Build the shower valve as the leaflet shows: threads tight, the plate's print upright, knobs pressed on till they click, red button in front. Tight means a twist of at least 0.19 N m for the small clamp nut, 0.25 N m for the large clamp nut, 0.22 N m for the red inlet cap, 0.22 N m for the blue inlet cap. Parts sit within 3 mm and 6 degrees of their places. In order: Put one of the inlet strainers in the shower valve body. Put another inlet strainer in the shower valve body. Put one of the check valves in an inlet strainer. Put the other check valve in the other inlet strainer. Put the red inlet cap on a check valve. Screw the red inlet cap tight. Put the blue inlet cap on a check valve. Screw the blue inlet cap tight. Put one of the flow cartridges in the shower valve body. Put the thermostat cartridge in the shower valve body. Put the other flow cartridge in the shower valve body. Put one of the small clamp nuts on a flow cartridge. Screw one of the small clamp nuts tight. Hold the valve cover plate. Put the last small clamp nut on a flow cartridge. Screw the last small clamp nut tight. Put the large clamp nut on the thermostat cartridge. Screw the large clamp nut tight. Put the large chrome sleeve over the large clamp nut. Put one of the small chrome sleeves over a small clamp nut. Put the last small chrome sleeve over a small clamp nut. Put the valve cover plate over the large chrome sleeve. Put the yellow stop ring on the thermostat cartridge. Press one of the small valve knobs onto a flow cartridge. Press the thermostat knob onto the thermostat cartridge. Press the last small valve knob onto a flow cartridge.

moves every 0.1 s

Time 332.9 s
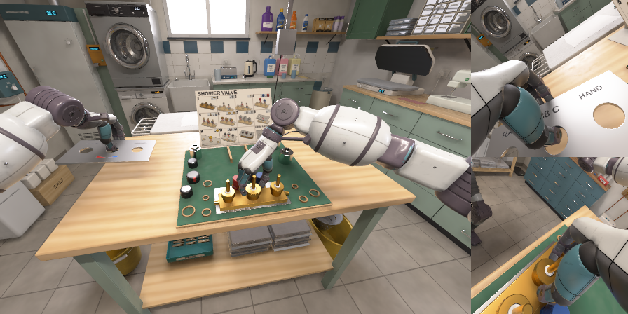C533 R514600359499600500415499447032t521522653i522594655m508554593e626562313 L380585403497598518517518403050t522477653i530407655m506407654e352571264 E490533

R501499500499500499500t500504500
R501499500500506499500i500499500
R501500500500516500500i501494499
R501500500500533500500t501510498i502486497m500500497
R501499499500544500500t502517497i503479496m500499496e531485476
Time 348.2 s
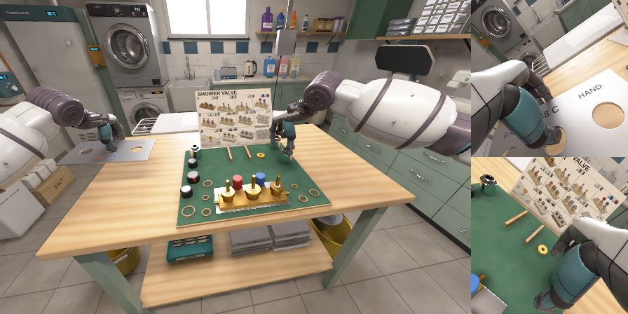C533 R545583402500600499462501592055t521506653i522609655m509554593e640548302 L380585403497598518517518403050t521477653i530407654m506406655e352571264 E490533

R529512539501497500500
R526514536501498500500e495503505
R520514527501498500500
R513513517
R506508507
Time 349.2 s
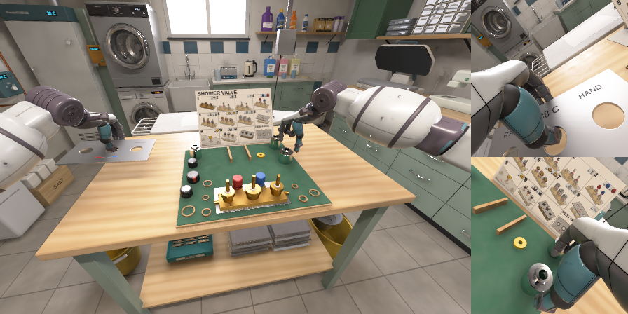C533 R558590419500600500458500591055t521506653i522609655m509554593e638551305 L380584403497598518517518403050t521477653i530407654m506406655e352571264 E490533

R499510501500499499500
R498519503
R498521503
R499516502
R500514500
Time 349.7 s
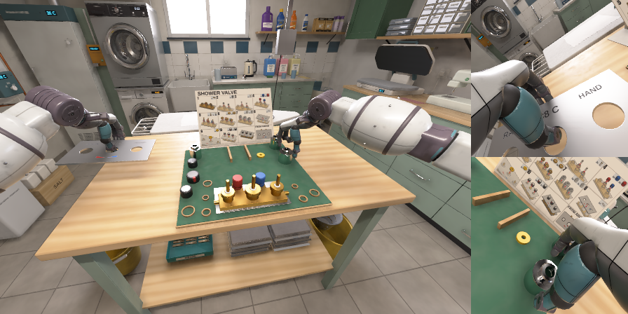C533 R557599420501600500457501590055t521506653i522609655m509554593e637554305 L380585403497598518517518403050t521477653i530407654m506406655e352571264 E490533

R501512499
R501507499
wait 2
Rt500502500
Rt500505500i500497500
Rt500508500i500493500
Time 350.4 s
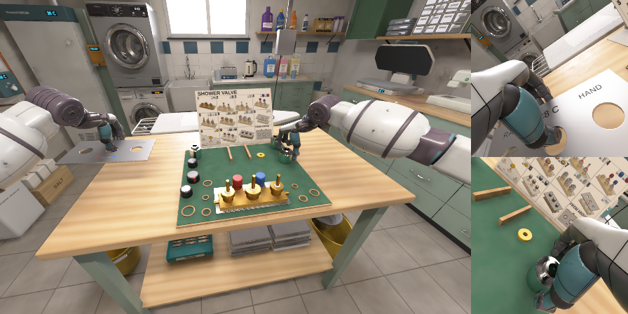C533 R558602420500600500457500590053t521508653i522609655m509554593e637555305 L380584403497598518517518403050t521477653i530407654m506406655e352571264 E490533

Rt500510500i500490500
Rt500511500i500490500
Rt500509500i500490500
Rt500503500i500497500
Rt501507499i501492499m500500497
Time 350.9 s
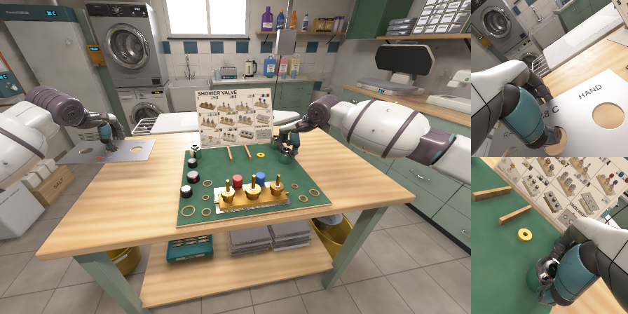C533 R558602420500600500457500590036t521519654i521598655m509554593e637555305 L380584403497598518517518403050t521477653i530407654m506406655e352571264 E490533

Rt501514498i502486498m500499496
Rt501515498i502486498
R499498500t501517498i502483498m500500496
R498491498m500500496
R495483493t501517497m500500496e502491499
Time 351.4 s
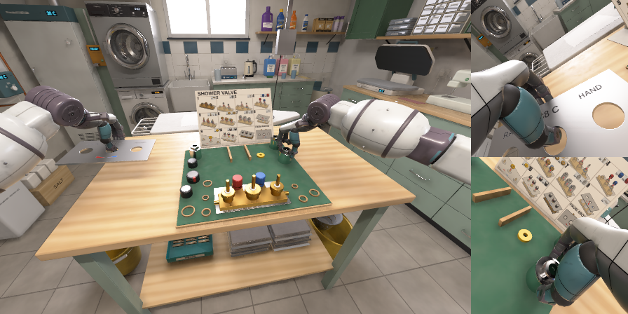C533 R557601420500600500457500590034t522520653i522596655m509554587e637555305 L380584403497598518517518403050t521477653i530407654m506406655e351571264 E490533

R488478482m500500496
R481476471500501500500
R477476465500501500500t501516498i502484498m500500496
R475476463500501500500
R474478462t501515498i501485498m500501497
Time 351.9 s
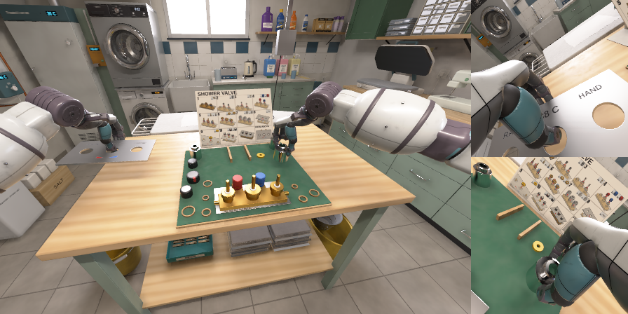C533 R547589405501600501458500591034t521521653i522596655m509554581e640551302 L380585403497598518517518403050t521477653i530407654m506406655e351571264 E490533

R473479461499501500500e503490498
R473479461t501514498m500502498e501489500
R474479461499501500500i502486498e500491501
R473480461e498492503
R473480461e497492504
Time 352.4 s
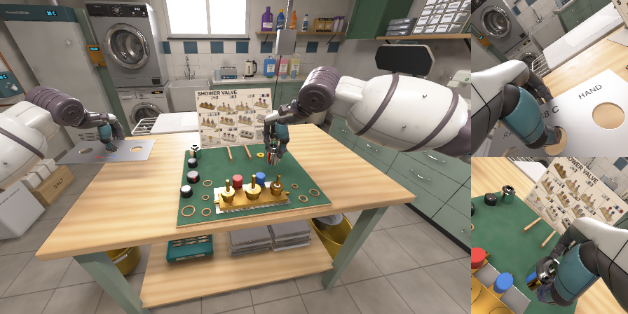C533 R532577384501600501460500592035t522521653i522596655m509556579e641546302 L380584403497598518517518403050t521477653i530407654m506406655e352571264 E490533

R473482460499501500500e495493506
R472483460e492493509
R473485462499501500500e491493510 Lt502486498i500509499m500504499
R475488465t501516498i502485498e490491510
R481495473
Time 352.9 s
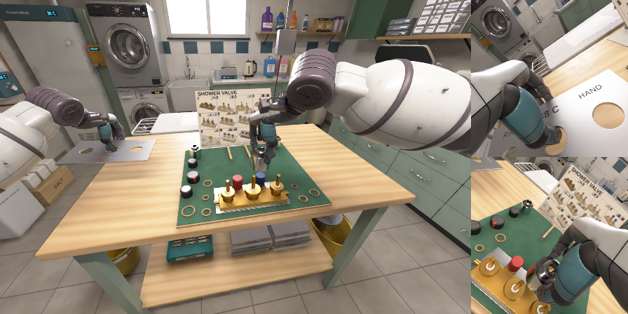C533 R518569363501600501462499592035t522521653i522596655m509556579e637542306 L380585403497598518517518403050t522477653i530407655m506406655e352571264 E490533

R488501482499500500500
R495502492
hold
R500500500
hold
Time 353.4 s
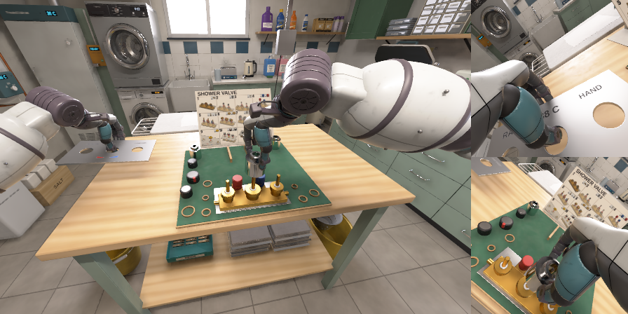C533 R515570358501600500462500592035t522521653i522596655m509556579e635542308 L380585403497598518517518403050t522477653i530407655m506407655e351571264 E490533

R500499499
hold
hold
R499500499
hold
hold
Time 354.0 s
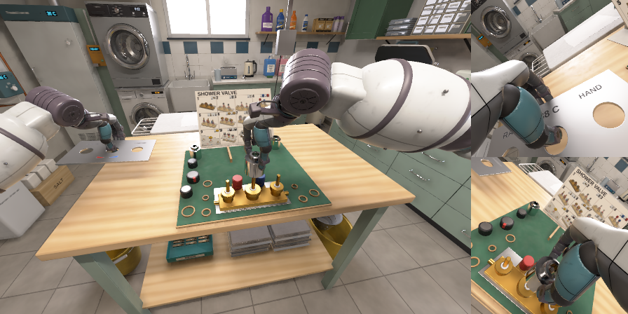C533 R514570358501600500462500592035t522521653i522596655m509556579e635542308 L380585403497598518517518403050t522477653i530407655m506407655e351571264 E490533

R501499500
hold
R500505500
R500515500
R500523500
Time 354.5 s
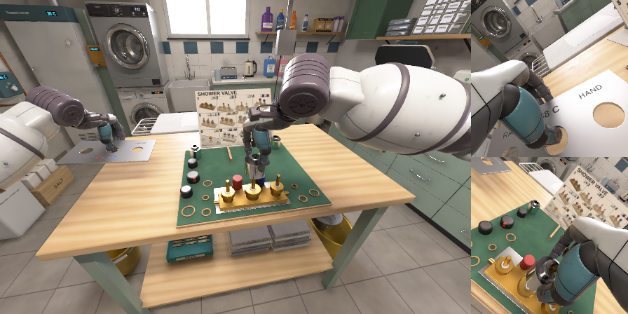C533 R514573358501600500462500592035t522521653i522596655m509556579e635543308 L380585403497598518517518403050t522477653i530407655m506407655e352571264 E490533

R501525501
R501525501
R501523500
R501519499e503505497
R500513499
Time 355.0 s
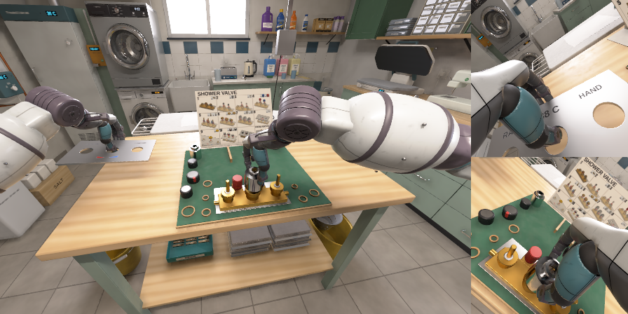C533 R515586359501600500462500592035t522521653i522596655m509556579e636549306 L380585403497598518517518403050t522477653i530407655m506407655e351571264 E490533

R500511500
R500513500
R500515500
R500516499
R500515499
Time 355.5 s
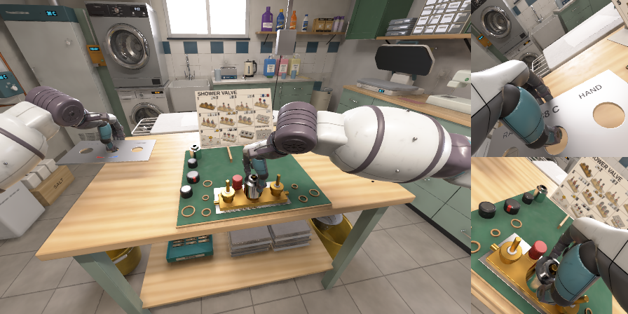C533 R515593359501600500462500592035t522521653i522596655m509556579e637552306 L380585403497598518517518403050t522477653i530407655m506407655e351571264 E490533

R500513499
R500509499
hold
hold
Lt500486498
hold
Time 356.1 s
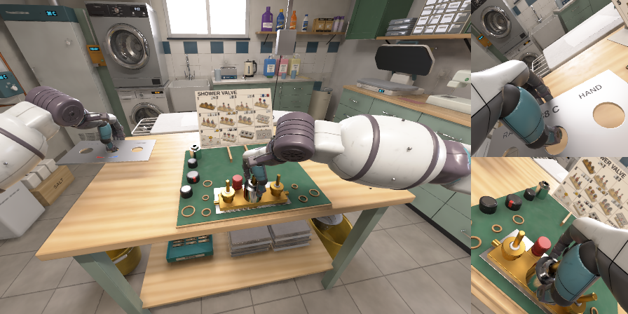C533 R515597359501600500462500592035t522521653i522596655m509556579e637554305 L380585403497598518517518403050t522477653i530407655m506407655e352571264 E490533

R500500500t501508499i501492499
Rt500499500i500499500
Ri500501500
hold
Rt500499500i500501500
Ri500501500
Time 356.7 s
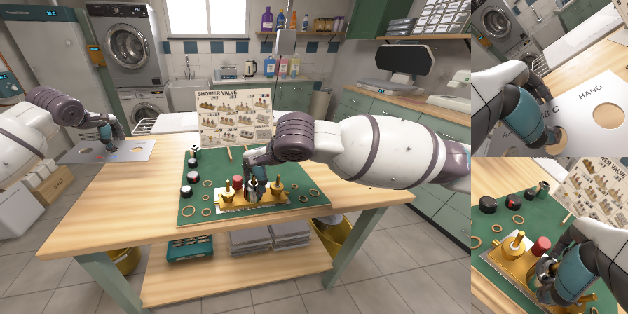C533 R515597359501600500462500592038t522519653i522598655m509556579e637554306 L380585403497598518517518403050t521477653i530407655m506407655e352571264 E490533

Rt500495500i500505500m500500501
Rt500491500i500509500m500499506
Rt500493500i500507500m500498509
Ri500503500m500498509
Rt500499500m500498506
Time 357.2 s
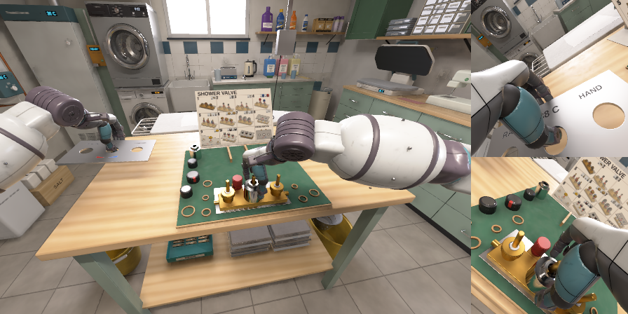C533 R515597359501600500462500592049t522511653i522606655m509554586e637554305 L380585403497598518517518403050t521477653i530407655m506407655e351571264 E490533

Rm500499506
R499496500m500501506
R499485500m500501506e499491502
R497472503m500502506e497486505
R493461507m500501501e492483510
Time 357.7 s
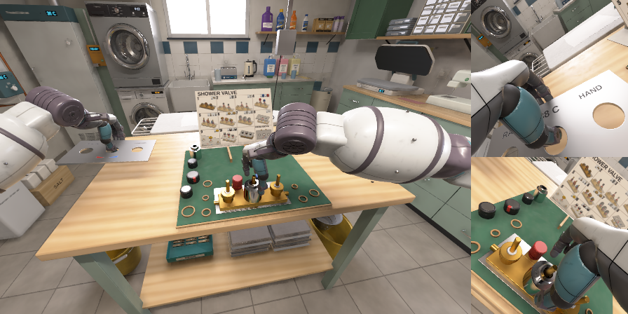C533 R514591359500600500462500592049t521510653i522606655m509554594e636551306 L380585403497598518517518403050t521477653i530407655m506407655e351571264 E490533

R487460514m500501499e482484517
R479464524500499500500e475485522
R472473531e470490525
R468482536m500500499e463493527
R466492537e464497525
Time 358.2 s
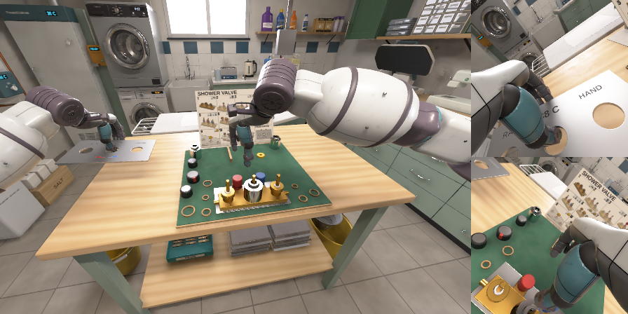C533 R502574373500600499460501592050t521510653i522606655m509555593e622544318 L380585403497598518517518403050t521477653i530407655m506407655e351571264 E490533

R466499537e463499523
R466504538501499500500e463502521
R466507538e463503519
R466511538e463505517
R466514537e463506515
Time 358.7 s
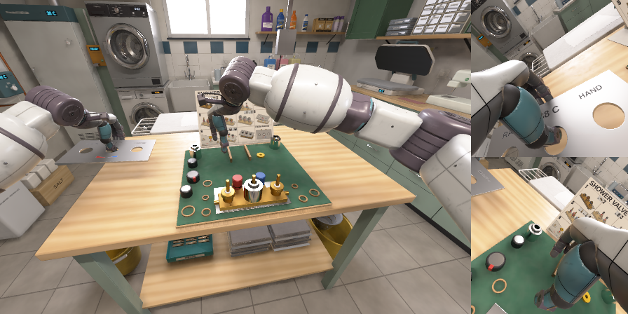C533 R483575393501600499459501591049t521510653i522606655m509555593e600544330 L380584403497598518517518403050t521477653i530407655m506407655e351571264 E490533

R467515537501500501500e461507514
R467517536e462506512
R467518536502499501500
R468519536
R469519535
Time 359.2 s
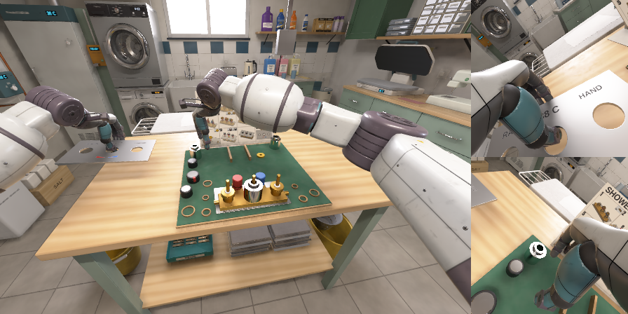C533 R465584413500600499458501591049t522510653i522606655m509555593e577547337 L380584403497598518517518403050t521477653i530407655m506407655e352571264 E490533

R471519533
R475518528
R482514520e474503502
R490508512
hold
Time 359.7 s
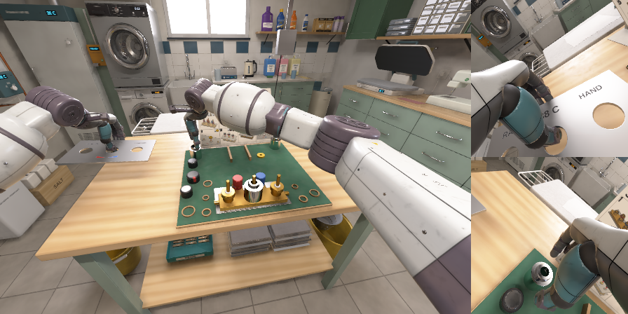C533 R453592427500600499458501591049t522510653i522606655m509555593e560550339 L380585403497598518517518403050t521477653i530407655m506407655e352571264 E490533

R501501500501499500500
hold
hold
hold
hold
hold
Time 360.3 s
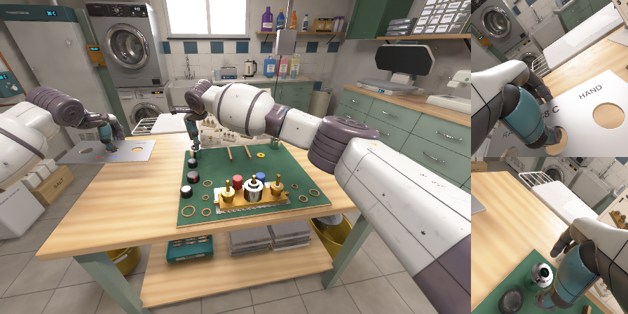C533 R453592427500600500458500591049t522510653i522606655m509555593e560550339 L380585403497598518517518403050t521477653i530407655m506407655e352571264 E490533

R501500501
hold
hold
hold
R499508502
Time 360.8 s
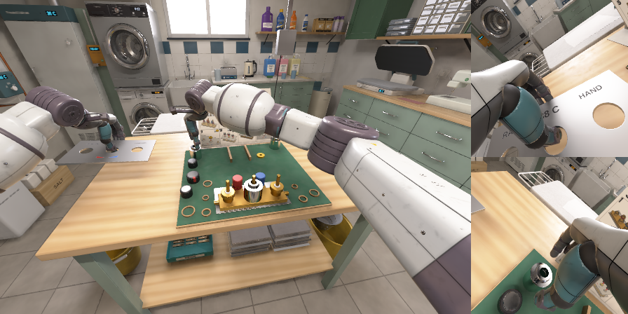C533 R453592427500600500458500591049t522510653i522606655m509555593e560550339 L380585403497598518517518403050t521477653i530407655m506407655e352571264 E490533

R497516504500501500500
R497519503
R499516502
R500513500
R500510499
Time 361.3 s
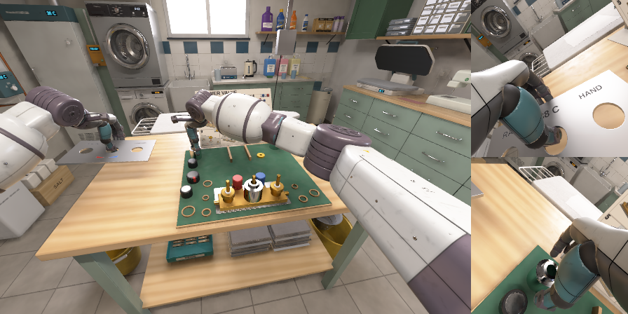C533 R452601429500600500458500591049t522510653i522606655m509555593e558555339 L380585403497598518517518403050t521477653i530407655m506407655e351571264 E490533

R500506499
hold
hold
Rt500504500i500497500
Rt500507500i500494500
Rt500510500i500491500
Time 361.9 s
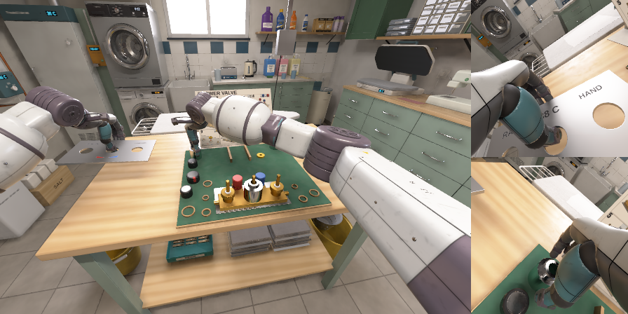C533 R452602429500600500458500591043t522515653i522602655m509555593e558556339 L380585403497598518517518403050t521477653i530407655m506407655e352571264 E490533

Rt500511500i500489500
Rt500510500i500489500
Rt500501500i500497500
Rt500506499i500493499m500500497
Rt501512498i502487498m500499496
Rt501515497i502485497
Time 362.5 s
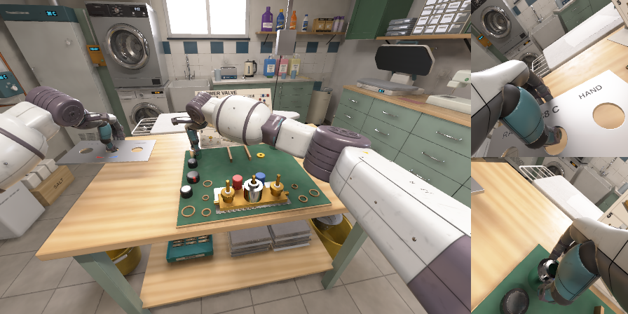C533 R452602429500600500458500591030t521523653i522593655m509554590e558556339 L380585403497598518517518403050t521477653i530407655m506407655e352571264 E490533

Rt501517497i502483497m500500496
R500495500m500500496
R501485499m500500496e502490501
R504474494m500500496e508485501
R508465486e516484500
